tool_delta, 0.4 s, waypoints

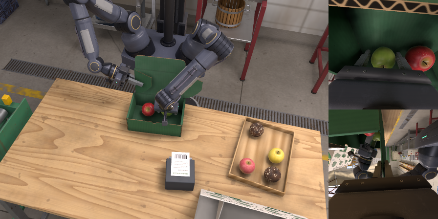R -88 1078 1055, 92 34 -17, 18 2 98, 8. L 41 1215 995, 7 90 44, -99 0 16, 75. Base. Camera 1246, 2 77 64, 100 -2 0

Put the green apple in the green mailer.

R501500500500500500499 L500500458 B500500500
